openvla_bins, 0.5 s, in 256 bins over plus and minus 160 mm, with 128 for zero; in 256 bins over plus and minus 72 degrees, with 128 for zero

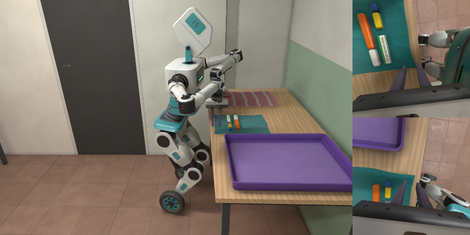R 250 41 1645, 5 90 43, -99 -1 12, 33. L 274 -61 1856, 5 90 43, -99 0 12, 33. Base. Camera 813, -5 -90 -43

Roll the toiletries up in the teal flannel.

128 158 140 128 128 128 66 127 158 139 128 128 128 66 128 128 128
